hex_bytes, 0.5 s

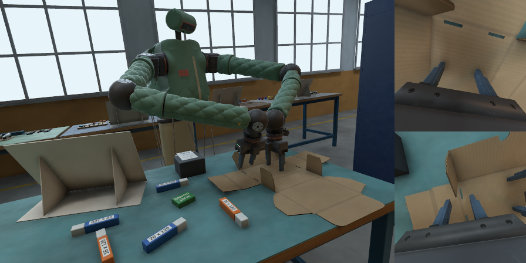R 175 347 840, -14 92 36, 93 0 36, 43. L 311 388 881, 0 100 0, 37 0 -93, 70. Base. Camera 1203, -2 22 97, 100 10 0

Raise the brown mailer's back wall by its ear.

5818036E57F67B27FC9877FE7FB7FB8008008005D1800800800
